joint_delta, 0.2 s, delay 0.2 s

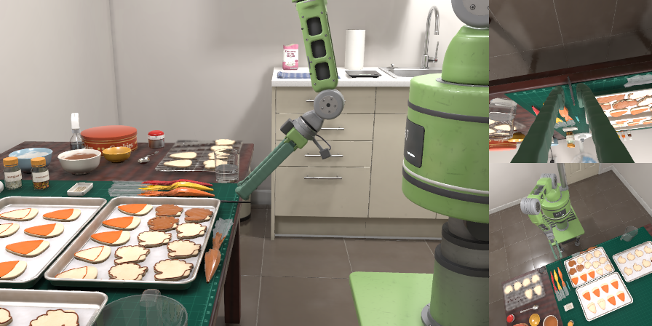R joints 30 67 127 -22 -55 -8, 587 -184 47, 68 -3 -74, 4 100 -1, 26. Torso joints 102. Camera 487 1159 517, 7 -96 -28, -100 -7 -1

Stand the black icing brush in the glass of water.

R562621468427324450500
